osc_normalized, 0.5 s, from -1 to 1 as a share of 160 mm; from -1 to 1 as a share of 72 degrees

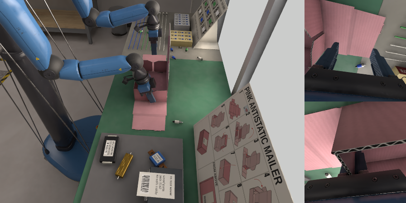R 523 -116 19, 35 1 -94, -3 100 0, 7. L 508 220 85, 8 -3 -100, -3 100 -4, 74. Base. Camera 569 -814 731, -5 69 -72, 100 8 1

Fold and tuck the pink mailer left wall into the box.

[0.000, 0.000, 0.000, 0.000, 0.000, 0.000, 0.92, -0.026, 0.129, -0.280, -0.016, 0.050, -0.001, -0.99, 0.000, 0.000, 0.000]
